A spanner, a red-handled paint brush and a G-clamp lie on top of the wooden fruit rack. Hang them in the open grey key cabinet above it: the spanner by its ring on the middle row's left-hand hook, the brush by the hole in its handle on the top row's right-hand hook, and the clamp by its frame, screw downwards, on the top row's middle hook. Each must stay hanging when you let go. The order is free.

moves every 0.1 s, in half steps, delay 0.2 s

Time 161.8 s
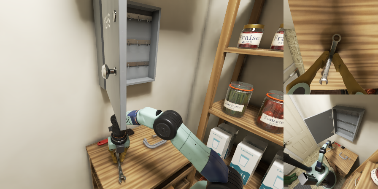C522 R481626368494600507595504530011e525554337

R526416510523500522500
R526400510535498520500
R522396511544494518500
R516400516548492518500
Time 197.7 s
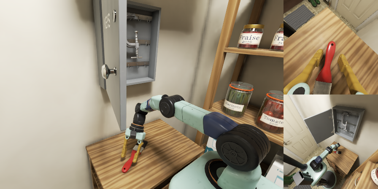C522 R493625367479586454409500542045e531550357

R500514503
hold
R500504500
R500504500500500500460
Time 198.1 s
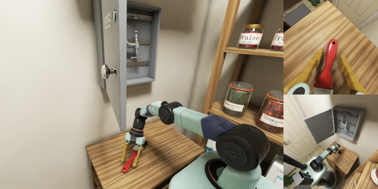C522 R493630367479586454409500542045e531556357

R500504500500500500460
R500504500500500500490
R500504500500500500490
R500504500500500500490
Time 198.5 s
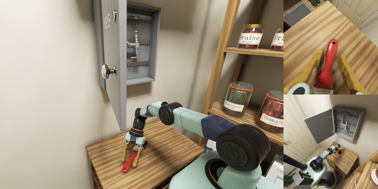C522 R493630367479586454409500542044e531556357

R498504501501500502468
hold
hold
hold
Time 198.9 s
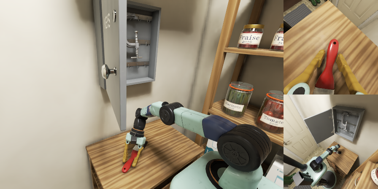C522 R494630367479586454409500542034e531555357

hold
hold
hold
R496484501
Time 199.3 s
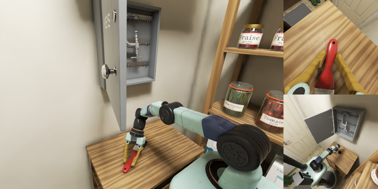C522 R494630367479587455409500542026e531555357

R496466501500502500500
R497450503498508501500
R498442504497516503500
R498428507495526504500
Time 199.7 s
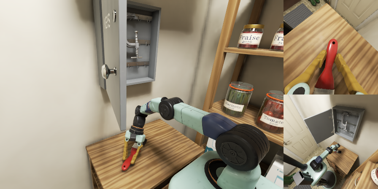C522 R493626367478587455410500543025e531551357

R497416513495534507500
R497404518498540510500
R498398523499544511500
R498394525500544513500
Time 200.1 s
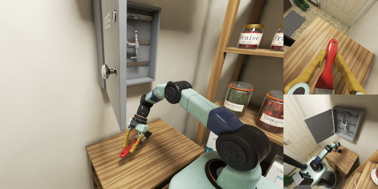C522 R492609369465584459421497561025e534535357

R499394527501544514500
R502394527503546516500
R503394529504546517500
R507394531505546519500
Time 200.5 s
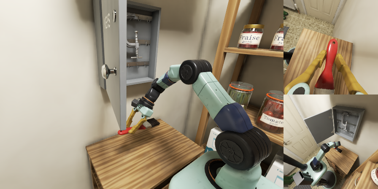C522 R492586375446581476447489584025e543516351

R508394532505546519500
R511394532507544521500
R514394533507544521500
R518394532508544522500
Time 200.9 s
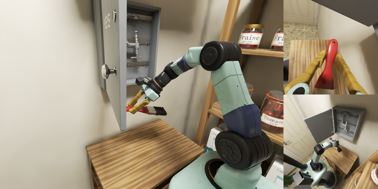C522 R493563382431573501481481596025e551503339

R521394532508542525500
R524394535508540525500
R528396537508540525500
R529396538507540528500
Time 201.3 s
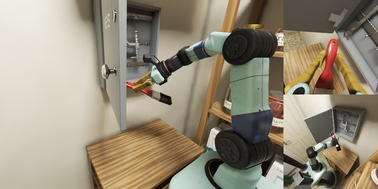C522 R498541388425560528516476596025e558497326

R530398540508538529500
R531400541508534529500
R534400545508534529500
R535402549507532531500
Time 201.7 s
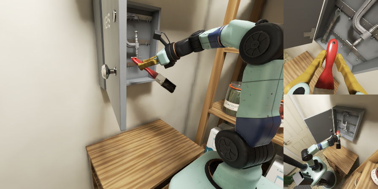C522 R504519396426542552547477585025e561495317

R536406553507530531500
R534410560507528531500
R532416564508526529500
R528426562509522526500
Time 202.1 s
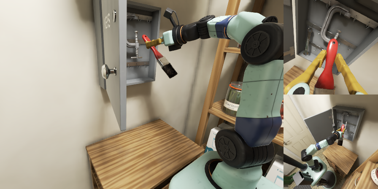C522 R512498407433524570569487571025e562495317

R523436556508520525500
R518450547508516522500
R515462534507512518500
R508478519
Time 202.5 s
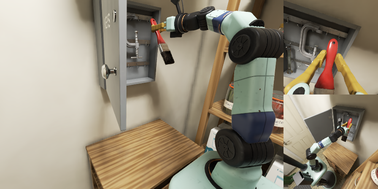C522 R517483420441509580581499559025e561496325

hold
hold
hold
hold
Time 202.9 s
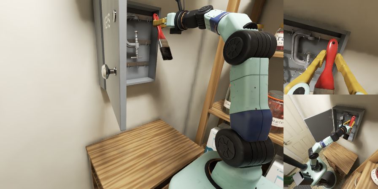C522 R519479423444504583583502556025e560497328

R495502507499500498500
R490502513496500498500
R486504517496498498500
R487504516496498498500
R492502509
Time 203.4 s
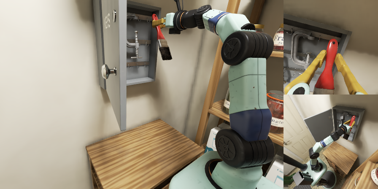C522 R518479424444505583583502556025e559498330

hold
hold
hold
hold
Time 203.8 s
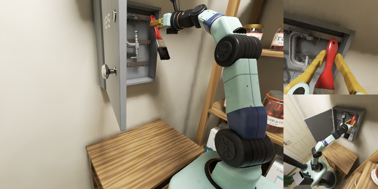C522 R516480427444507582582503556025e558499334

R496502508
R494504515
R494506518
R494506515
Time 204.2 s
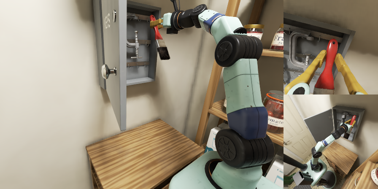C522 R516480427443507582582503556025e558500335

R495506509
R497504505
R497504505
R497504505
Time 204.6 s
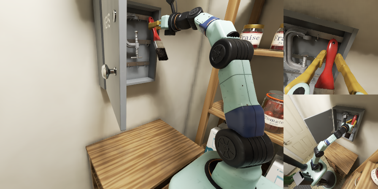C522 R514481430443507582582503557025e557501338

hold
hold
hold
hold
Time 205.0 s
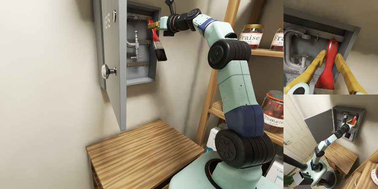C522 R513482431443507582582503556025e557502339

hold
hold
hold
R502500499
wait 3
R495504504503500500500
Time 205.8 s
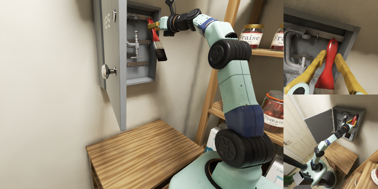C522 R514482431443507582582503556025e557502339

R491508508507500505500
R489506509512498508500
R492506509513500510500
R495506507512500508500
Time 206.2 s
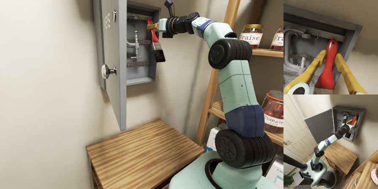C522 R512483432443503582582503557025e557502338

R495506504511502507500
R495504504511500507500
R497504505511500507500
R497504505511500507500
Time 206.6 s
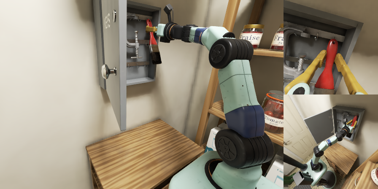C522 R511484434444491582582503557025e557501337

R497504505511500507500
R495504504511500507500
R498502504511500507500
R500502503507500505500
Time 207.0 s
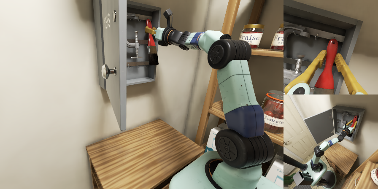C522 R511485435444481581582503557025e556502338

hold
hold
hold
R500500500500500500511
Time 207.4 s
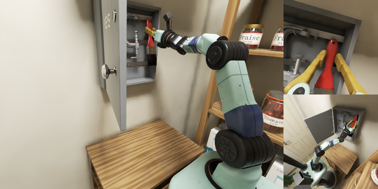C522 R510485436445476580582503557025e556502339

hold
hold
hold
hold
hold
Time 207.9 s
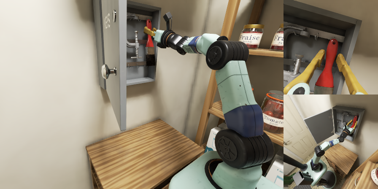C522 R510485436445476580582503557036e556502339

R506502495
R513502484
R523504471
R531506456
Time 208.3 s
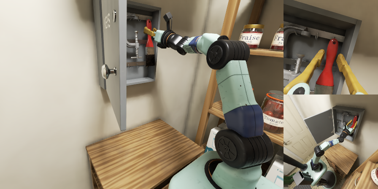C522 R511486435445476580582503557036e556502339

R538510445
R541516440
R538518443500500500524
R535516448
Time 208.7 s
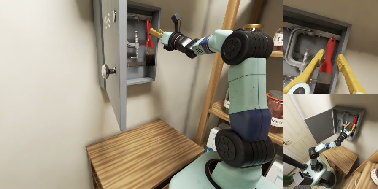C522 R518487425445476580582503557036e559498329

R527510460
R518506472
R510504484
hold
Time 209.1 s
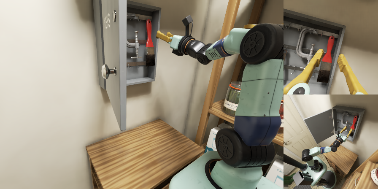C522 R525490415446476580582503557043e562495318

hold
hold
hold
hold
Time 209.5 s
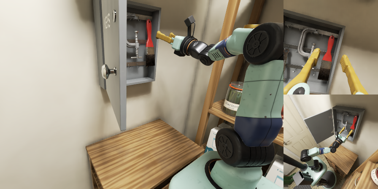C522 R526491413445476580582503557060e563495316

hold
hold
hold
hold
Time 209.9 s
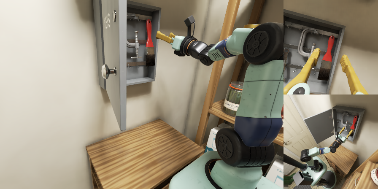C522 R526491413445476580582503557060e563495316

hold
hold
hold
hold
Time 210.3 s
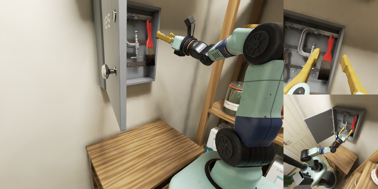C522 R526491413445476580582503557060e563495316

done
